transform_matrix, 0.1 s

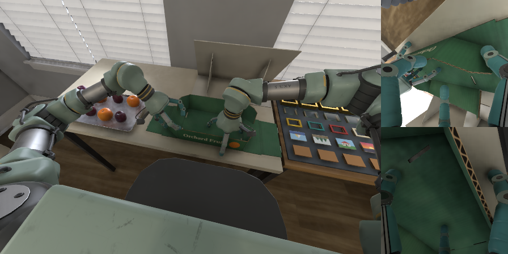R 440 -58 13, 2 0 -100, -47 88 -1, 142, tips 0 -83 146, 71 41 146, -72 42 146. L 429 142 76, -2 -62 -79, 2 79 -62, 86, tips 0 73 147, 36 -21 144, -33 -19 141. Base. Head 12 54. Camera 90 16 525, 58 12 -81, 20 -98 0
right matrix: -0.881 -0.473 0.022 0.440 -0.473 0.881 -0.001 -0.058 -0.019 -0.011 -1.000 0.013; gripper: 0.142; thumb: 0.000 -0.083 0.146; index: 0.071 0.041 0.146; middle: -0.072 0.042 0.146
left matrix: -1.000 0.021 -0.016 0.429 0.026 0.786 -0.617 0.142 0.000 -0.617 -0.787 0.076; gripper: 0.086; thumb: 0.000 0.073 0.147; index: 0.036 -0.021 0.144; middle: -0.033 -0.019 0.141
base: 0.000 0.000 0.000
head: 0.205 0.938

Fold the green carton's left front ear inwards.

right matrix: -0.879 -0.476 -0.002 0.441 -0.476 0.879 0.000 -0.058 0.002 0.001 -1.000 -0.007; gripper: 0.134; thumb: 0.000 -0.069 0.151; index: 0.060 0.037 0.151; middle: -0.069 0.036 0.148
left matrix: -1.000 0.021 -0.014 0.450 0.025 0.787 -0.616 0.091 -0.002 -0.616 -0.787 0.070; gripper: 0.080; thumb: 0.000 0.072 0.147; index: 0.032 -0.018 0.138; middle: -0.030 -0.017 0.135
head: 0.204 0.938
